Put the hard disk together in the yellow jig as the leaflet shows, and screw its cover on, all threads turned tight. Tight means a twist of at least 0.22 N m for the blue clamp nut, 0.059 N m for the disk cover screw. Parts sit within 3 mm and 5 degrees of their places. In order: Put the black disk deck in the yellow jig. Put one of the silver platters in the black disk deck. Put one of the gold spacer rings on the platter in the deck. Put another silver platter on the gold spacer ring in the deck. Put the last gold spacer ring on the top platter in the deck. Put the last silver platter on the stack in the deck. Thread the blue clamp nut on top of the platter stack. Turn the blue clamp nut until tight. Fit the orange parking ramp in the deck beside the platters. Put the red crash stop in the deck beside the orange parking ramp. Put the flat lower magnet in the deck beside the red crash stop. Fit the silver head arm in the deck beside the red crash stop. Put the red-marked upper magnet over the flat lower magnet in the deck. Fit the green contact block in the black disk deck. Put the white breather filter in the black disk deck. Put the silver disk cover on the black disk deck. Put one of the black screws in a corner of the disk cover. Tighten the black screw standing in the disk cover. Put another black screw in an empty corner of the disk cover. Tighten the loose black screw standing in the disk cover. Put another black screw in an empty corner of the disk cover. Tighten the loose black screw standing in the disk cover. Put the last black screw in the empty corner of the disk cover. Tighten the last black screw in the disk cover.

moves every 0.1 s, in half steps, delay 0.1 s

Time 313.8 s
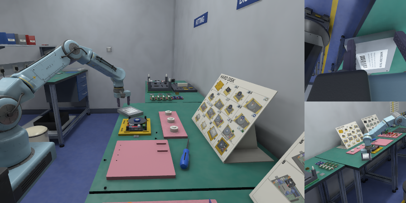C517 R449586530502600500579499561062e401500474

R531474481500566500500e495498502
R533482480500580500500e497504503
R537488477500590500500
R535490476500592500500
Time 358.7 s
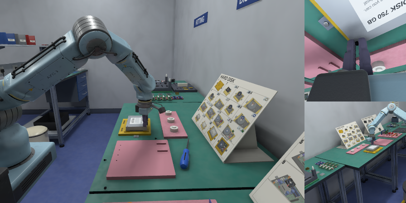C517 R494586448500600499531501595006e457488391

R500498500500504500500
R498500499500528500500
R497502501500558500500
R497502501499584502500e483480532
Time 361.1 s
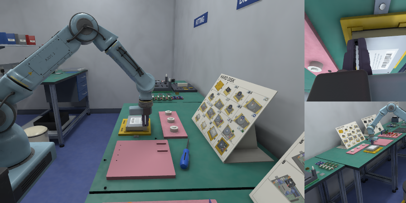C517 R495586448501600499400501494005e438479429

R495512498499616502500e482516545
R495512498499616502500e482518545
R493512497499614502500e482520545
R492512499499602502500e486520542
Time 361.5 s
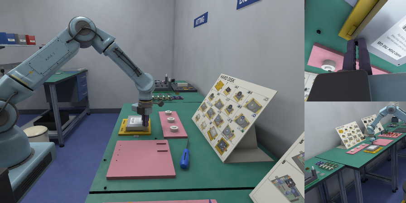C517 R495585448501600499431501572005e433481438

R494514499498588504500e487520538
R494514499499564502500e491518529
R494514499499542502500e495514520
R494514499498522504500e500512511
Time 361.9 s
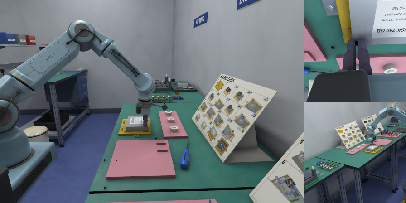C517 R494585448501600500482501598005e429484445

hold
hold
hold
R497506497499500502510
R501498494500494500500
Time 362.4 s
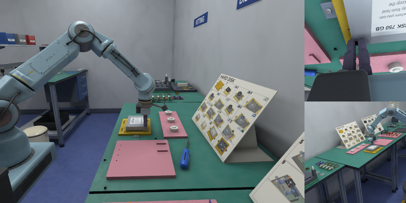C517 R494585448501600499488501599005e429485446

R501496492500470500500
R504496495500442500500
R504500500500414500500
R505500502500394500500
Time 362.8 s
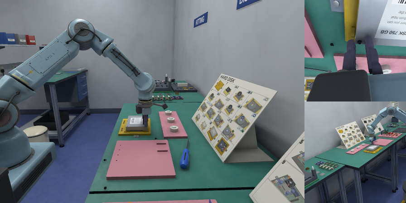C517 R495585447501600499459501591016e430483443

R506498505500386500500e524486456
R506498507500386500500e524488456
R504500506500384500500e523490458
R501500507500386500500
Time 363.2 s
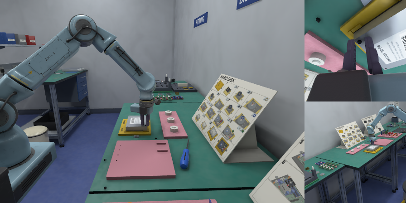C517 R496585448501600499404501529016e435480435

R500498509500386500500
R499498508500386500500
R498500505500386500500
R496500505498386499500e517498462
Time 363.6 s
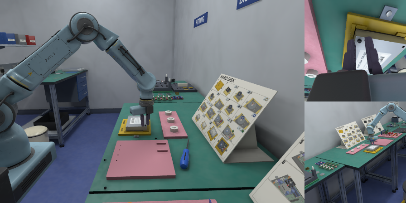C517 R496585449501600500416501446016e439479427

R493500506498388499500
R494498504500386500500
R495498502500386500500
R494500499500386500500
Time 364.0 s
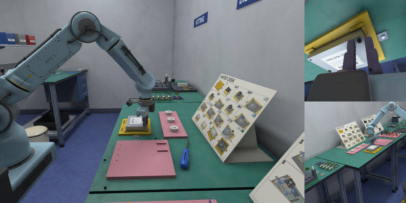C517 R495585450501600500486500401016e442478419

R492500499498388499500
R495500498498388499500e517504462
R495500498500386500500
R494500493500386500500
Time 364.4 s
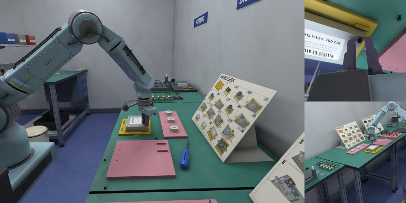C517 R493585450501600499566499425016e446479411

R494500493500386500500
R499500493498386499500
R501500494498388499500
R501498494500390500500e517514462
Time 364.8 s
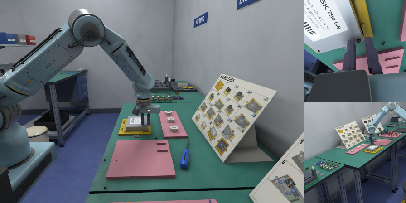C517 R492585448501600499600499501016e449480404

R503498493500390500500
R503500493500390500500
R504500495498394499500
R507500494498396499500e523524464
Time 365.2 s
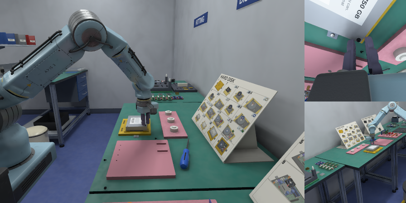C517 R493584447501600499567500574016e453483396

R506500496500402500500e523526464
R506500496500412500500
R504500502500432500500
R503502503500456500500
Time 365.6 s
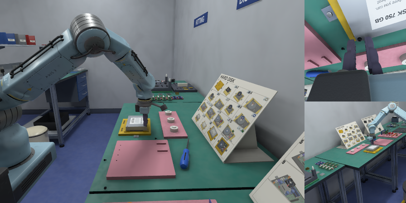C517 R494585446502600499504500600016e456487390

R504502502500474500500
R501500503
hold
hold
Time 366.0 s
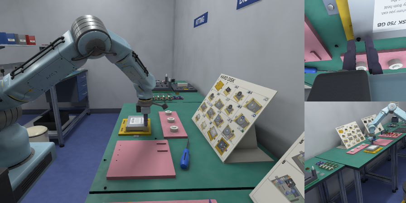C517 R494585447501600500488500599016e457488389

R500502500499500502495
R497506501
R497510503499500502484
R497506503
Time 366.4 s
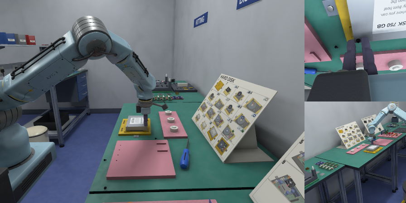C517 R494586447500600499488501599009e457489390

hold
R498504499
R498504499500506500500
R498504499499530502500
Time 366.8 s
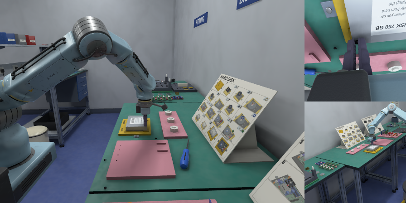C517 R494586448500600499488501599005e458489390

R498506499499558502500
R496506500499582502500e487482529
R496506500500598500500
R497506501498604499500
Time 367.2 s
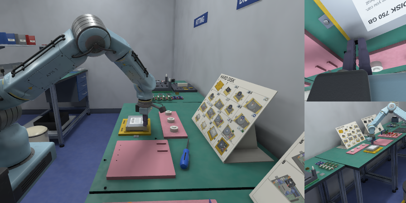C517 R494586448500600499535501594005e456487393

R497508501497610501500
R497508501499610502500
R497508501500610500500
R497508501497612501500e487492529
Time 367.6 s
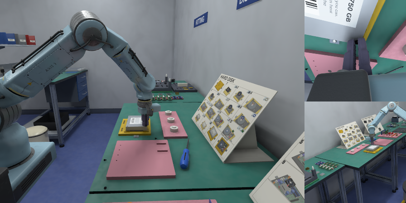C517 R493586448500600500592500539005e452483400

R499508502497614501500
R499508502499614502500
R499510502499616502500
R499510502499616502500
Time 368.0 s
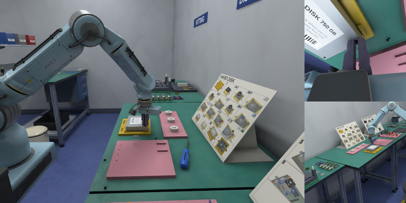C517 R493586448500600500594500467005e449480406

R499510502497616501500
R500510500497616501500e488500536
R500512500499618502500
R500512500499618502500
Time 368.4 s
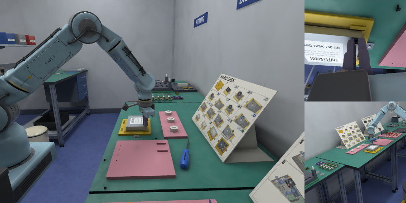C517 R494585449501600499537499407005e445479414

R501512498499618502500
R499512497499616502500
R499514497499616502500
R499514497499616502500
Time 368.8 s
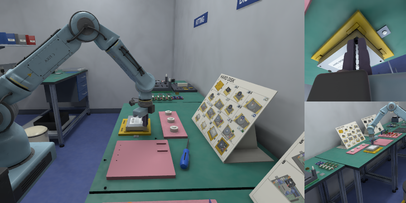C517 R495585449501600500444500417005e440478423

R497514497499616502500e487510538
R497514497499616502500e488512536
R497516497499616502500e486514542
R495516496499616502500e484518545
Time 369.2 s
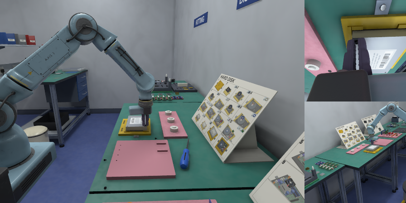C517 R495585448501600500401501489005e436479431

R495516498499616502500e484520545
R495516498498618504500e485522548
R495518498498616504500e485524548
R495518498497608501500e484526545
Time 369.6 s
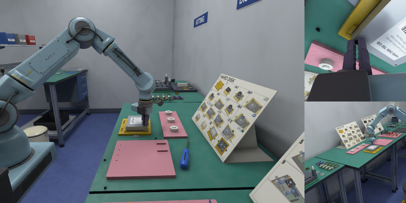C517 R495585448500600500427500569005e432482440

R494518499497594501500
R494518499497570501500
R494518499497548501500
R496518500499526502500
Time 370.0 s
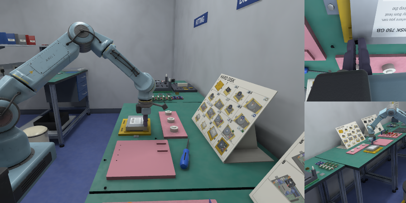C517 R494585448501600499480501598005e428485448

R496518500499510502500
hold
hold
R497508497499502502510
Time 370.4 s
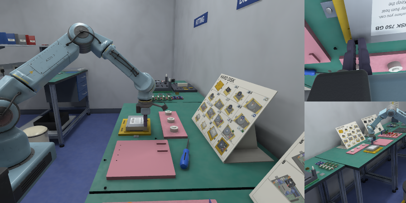C517 R494585448501600499487501599005e428486449

R499502493500496500500
R501498492500472500500
R504494495500442500500
R506498501501414498500
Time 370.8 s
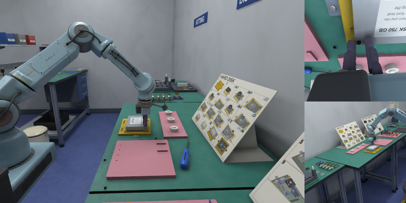C517 R494584447501600499473501596016e428485448

R507498503501394498500e522480455
R506498505500386500500e525482454
R506498507500386500500e523486458
R503500508500386500500e521488459
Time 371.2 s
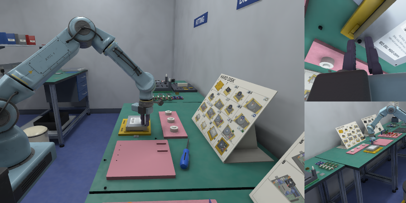C517 R496584447501600499419501558016e432481439

R501500507500386500500
R501498507500386500500
R499498508500386500500
R498500505500386500500
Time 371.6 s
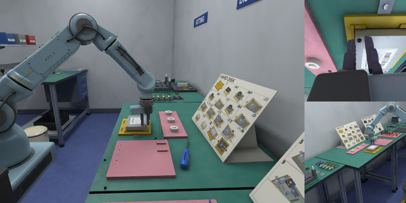C517 R496584449501600500406501466016e437479431

R496500505498386499500e517496462
R494500504498386499500
R494500504500386500500
R492500503500388500500
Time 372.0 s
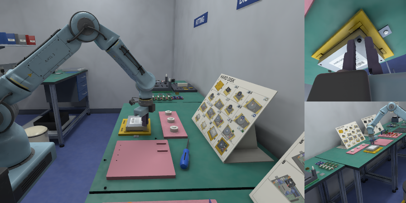C517 R495584450501600499456500410016e440478423

R493500501500386500500
R494498499500384500500
R495500498498384499500e518502460
R494500495498386499500
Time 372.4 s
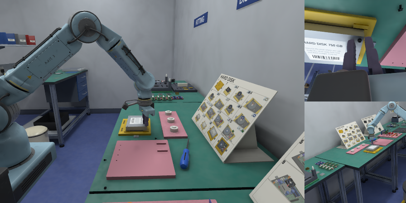C517 R493584450501600500549499413016e444478415

R494500493500388500500
R496500494500386500500
R499498493500386500500
R501500494500390500500
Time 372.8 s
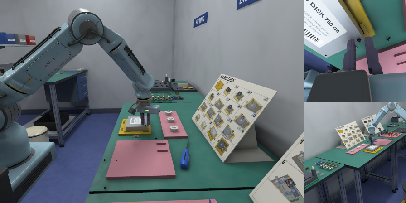C517 R492584449501600499598499481016e447479407

R501500494500392500500
R502500495498392499500e518514464
R503500493498390499500
R505500494500394500500
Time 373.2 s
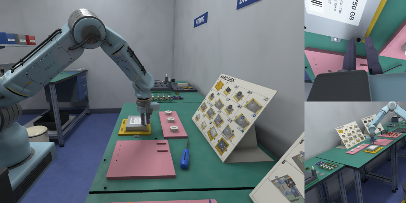C517 R493584448501600499581500559016e451481400

R506498496500396500500
R506500496500402500500
R505502498500414500500
R504500500498432499500
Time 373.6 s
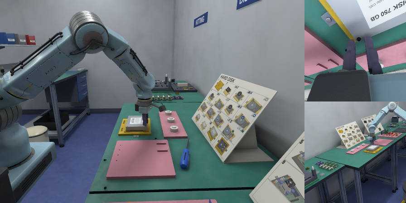C517 R494584447501600499518500598016e454484394

R503502503498454499500
R501504503500476500500e509512491
R502502501
R501500498500498500500
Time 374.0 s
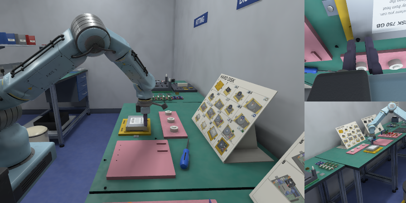C517 R494585447501600499488501599016e456487392

hold
R500500500500500500495
R499502502
R497508503501500503486
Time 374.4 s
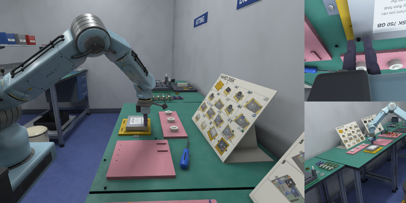C517 R494585447502600499488501599011e456487391

R496510505
R497508501499502502500
hold
hold
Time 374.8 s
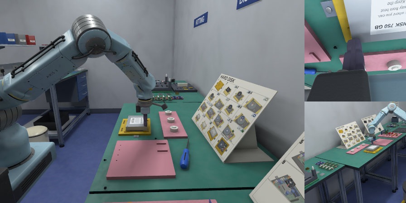C517 R494585448501600499488501599000e457488392

R498508499499518502500
R498508499499546502500
R496510498499572502500
R496510500500592500500
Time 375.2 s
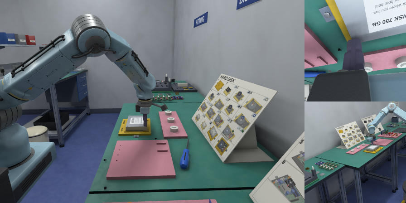C517 R494585448500600499511501599000e456487393

R496510500499604502500
R496510500499606502500
R496510500497610501500e490492528
R497510501497610501500
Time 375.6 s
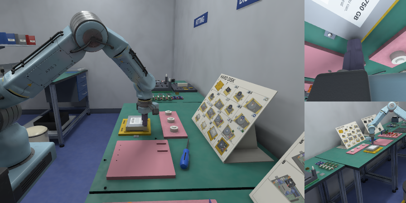C517 R494585448500600500577500564000e453484398

R497512503499610502500
R497512503499612502500
R497512503499614502500
R497512503499616502500
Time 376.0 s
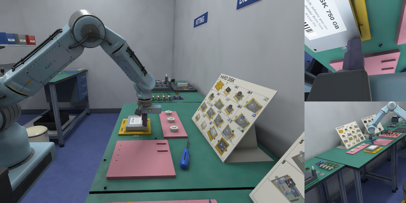C517 R493585448500600500600500497000e450481404

R499512502497616501500e488498536
R499514502499616502500
R499514502499616502500
R499514502499616502500
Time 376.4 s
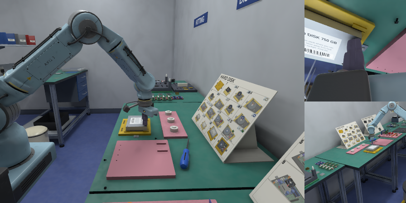C517 R494585449501600500554500416000e446479411

R499514502499616502500
R500516500499618502500
R500516500498616504500
R498516499499616502500e490508537
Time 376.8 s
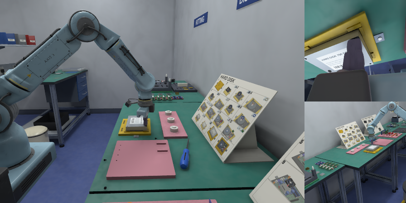C517 R494585449501600499471500404000e441478420

R498516499499618502500
R498518499499616502500
R498518499499616502500
R496518498499616502500
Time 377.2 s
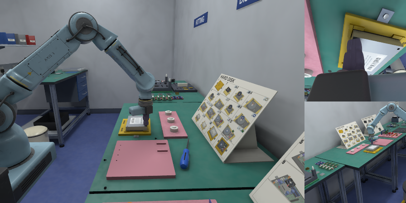C517 R495585449501600499408500460000e438479428

R496518498499616502500
R496520498499614502500e488518541
R495520498499616502500e488520541
R495520498499618502500e487524544
